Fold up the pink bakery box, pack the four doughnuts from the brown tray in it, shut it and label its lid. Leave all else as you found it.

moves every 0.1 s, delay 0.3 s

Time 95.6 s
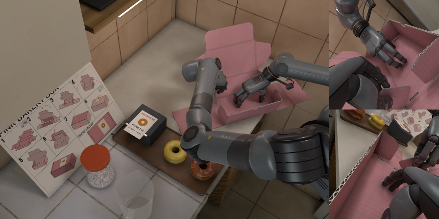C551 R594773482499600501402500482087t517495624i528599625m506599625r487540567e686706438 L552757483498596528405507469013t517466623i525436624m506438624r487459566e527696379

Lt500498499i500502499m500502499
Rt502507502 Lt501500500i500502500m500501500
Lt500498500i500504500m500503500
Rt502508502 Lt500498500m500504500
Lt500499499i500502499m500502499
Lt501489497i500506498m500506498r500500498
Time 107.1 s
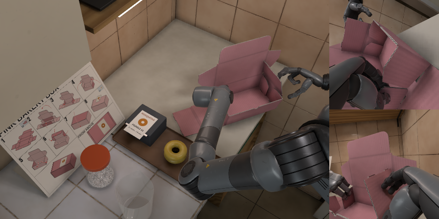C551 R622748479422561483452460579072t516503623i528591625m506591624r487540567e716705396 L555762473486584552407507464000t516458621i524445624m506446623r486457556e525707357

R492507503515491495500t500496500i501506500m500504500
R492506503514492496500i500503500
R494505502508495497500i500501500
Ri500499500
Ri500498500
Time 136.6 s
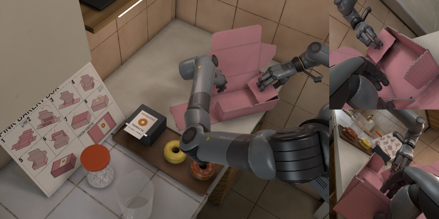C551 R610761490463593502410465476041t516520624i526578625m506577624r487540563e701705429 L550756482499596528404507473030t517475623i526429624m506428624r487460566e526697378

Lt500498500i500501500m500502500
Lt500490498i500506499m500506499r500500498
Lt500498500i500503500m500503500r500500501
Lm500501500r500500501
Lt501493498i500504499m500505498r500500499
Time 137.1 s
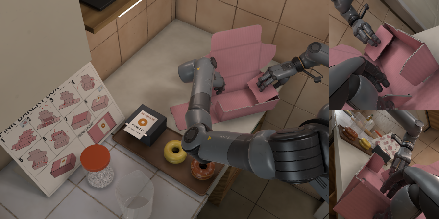C551 R610761490463593502410465476041t516520624i526578625m506577624r487540563e701705429 L550759482499596529404507473027t517474623i526430624m506430625r487460567e528697379

Rt500501499 Lt500501501i500502500m500502500r500500501
Lt500494499i500503499m500503499r500500499
Lt499505501i500497501m500498501
Li500499501r500500501
Lt500500501i500501501m500502501r500500501
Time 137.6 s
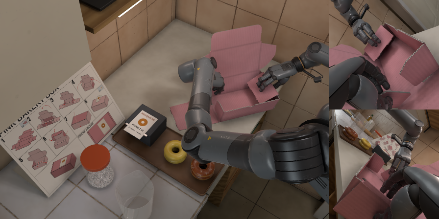C551 R610761490463593502410465476041t516520623i526578625m506577624r487540563e701705429 L550759482499596529404507473014t517468623i525436624m506437624r487460566e528697379

Lt500498501i500504500
Lt500496499i500502499m500502499r500500499
Lt500501500i500501500m500501500r500500499
Lt500496500i500504500m500504500
Lt500498501i500503501m500503501
Rt501502501 Lt500497500i500504500m500504500r500500501
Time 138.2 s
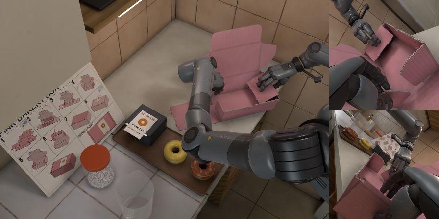C551 R610761490463593502410465476041t516520623i526578625m506577624r487540563e701705429 L550759482499596529404507473012t517467623i525438624m506438624r487460567e528697379

Lt500496499i500503499m500502499r500500501
Rm500501500 Lt499500500i500501500m500501500
Lt500497499i500502499m500501499
Rm500500499 L500501500501500500500t500502501i500499501m500499501
Rm500499500 L501502498503500501500t500497500i500504500m500504500
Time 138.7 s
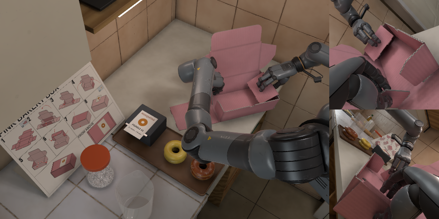C551 R610761490463593502410465476041t516520624i526578625m506577624r487540563e701705429 L550759482499596529404507473005t517464623i524443624m506443624r487460567e528697379

Rt500501499 L502503495507500502500
L504505492512500504500t500495500i499506500m500505500e493511474
L506507489514500504500t501496499i500502499m500501499
L505509489513500503500t503485494i499507497m500506496r500500498
Rt500501500 L504510492510500503500t504474488i499512494m500511493r500500497
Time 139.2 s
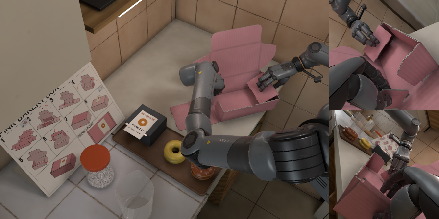C551 R610761490463593502410465476041t516520624i526578625m506577624r487540563e701705429 L550759481497593536404507473001t516463623i524445625m506445625r487460567e527699375

Ri500499501 L502510496505500502500t505471486i499515493m500514493
L501510499i499516492r500500497
L499508500r500500497
Li499516493r500500497
Ri500500499 Lr500500497
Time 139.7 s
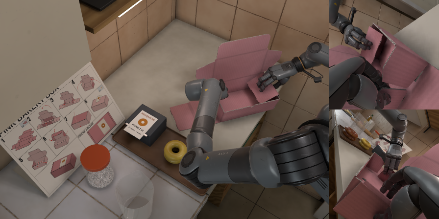C551 R610760489463593502410465476041t516520623i526578625m506577624r487540563e701705429 L552763478492585552404506474000t516460623i524446624m506447623r487460564e526705364

hold
Lr500500497
hold
R499501502
Lr500499499
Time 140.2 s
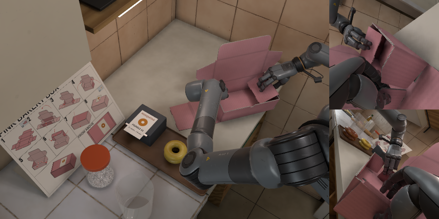C551 R611760489463593502410465476041t516520623i526578625m506577624r487540563e701705429 L552763478492585552404506475000t516460623i524446624m506447623r487460560e526705363

Ri500499500
Rm500501500
Li499516492r500499499
Ri500498500m500500499
R498500500499504501500t501495500i500501500m500502500r500500501 L499509501
R497498497499509503500i500499499m500500501r500500502 L499512501
R497497496498511504500t501493500i500501500m500502501r500500503 L498513500
R497498496498510503500t501498500m500499500r500500503 Lt505472486i499515493r500499500
R496502500500504500500t501504500i500499500
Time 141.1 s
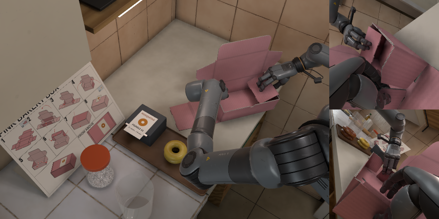C551 R610760489462593503409464479044t516517623i526578625m506578624r487540563e701705428 L553763478492585552404507475000t516460622i524446624m506447623r487458557e526705363

R496506502502498496500t501511499i500496500m500496499r500501499
R497506504502496495500t501518498i499493499m500494499r500500497
Rt501521497i499492499m500492498
Rt501516498i500494499m500494499r500500497
Rt500511499i500498500m500498500r500500497
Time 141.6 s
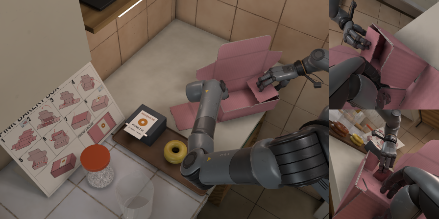C551 R609760487463593507408464487045t517515623i526577624m506577624r487540566e704706424 L553763478492585553404507474000t516459622i524446624m506447623r486457557e526705364

R495501501t500506500i500501501m500501501r500500497
R494501501t500503500
R494503502500497498500t500502500i500500499r500500501
R495505504501495496500t500501500i500499500m500499501r500500506 L497513500
R496507505502494495500t500508499i500497500m500498500r500500505
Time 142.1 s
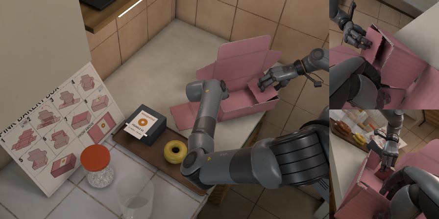C551 R610760488464593507407465486037t517519624i526573624m506573624r487540561e704706425 L553763478492584553404506474000t516459622i524445624m506447623r486457557e526705364

R497507505502494495500t501517497i500494500m500494499r500501501 L498513500
R498507505501495495500t502528493i499489498m500490497r500500497
R498507505501495495500t502534489i499486496m500488495r500500497
R496506504501495495500m500490496r500500497
R495505503501496496500t502528490i499486496m500488496r500500497
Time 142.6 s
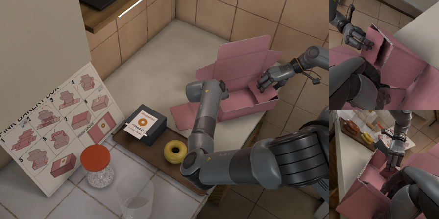C551 R610762489471595507407473477033t518521623i526571624m506570624r487540565e702704429 L553763478492584553404507474000t516459622i524445624m506447623r486457557e526705364

Rt501527491
R496505502500499499500r500500497
R496505502t500525492i499488497m500490497 L498513500
Rt500521494i499491498m500492498r500501498
Rt499518495i500492498m500494498r500501498
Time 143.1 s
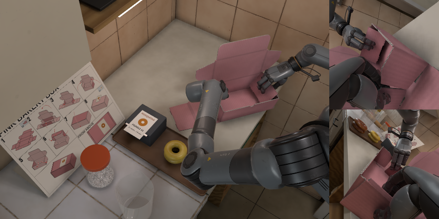C551 R611763489477597507406480471023t518527622i525567624m506567623r487540560e701703432 L553763478492584553404506474000t516459622i524445624m506447623r486457557e526705364

Rt499515496i500494498m500495498
Rt499516496i500493498r500501499
R496506503499499499500t499520494i499491498m500493498r500502499
R496506503498499498500t500526492i499488497m500491497
R496506504498499498500t500528491i499487497m500490497
R496507504498498498500t500528490m500490496
R496507504498498498500m500489496
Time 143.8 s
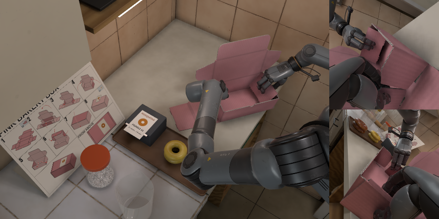C551 R611763489477597507406480471024t518526623i525567624m506567623r487542557e700703432 L553763478492584553404506474000t516459622i524445624m506447623r486457557e526705364

R496508504498499498500i499487496
R496508504499499497500
R496507505499499496500t499527490
R496508505500499496500
R497508504500499496500
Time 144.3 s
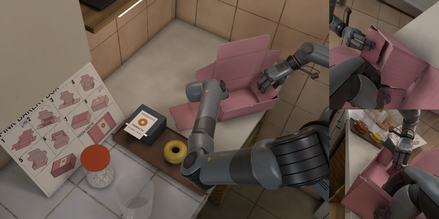C551 R611763490480598504406482471023t518527623i525567624m506567623r486543556e699702434 L553763478491584553404506474000t516459622i524445624m506447623r486457557e526705364

R498507504500499496500t502528490m500490497
R498508504499499496500
hold
R498508504500500497500
hold
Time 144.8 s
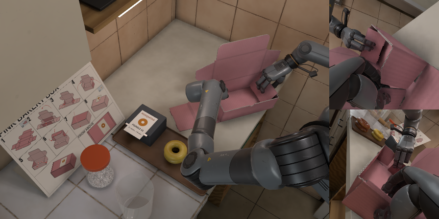C551 R610763490485599504406487470023t518527623i525566624m506566623r486543556e698702436 L552763478491584553404506474000t516459622i524445624m506447623r486457557e526705364

hold
hold
R499507503498499500500
R499505502497499501500
R498504501497499501500
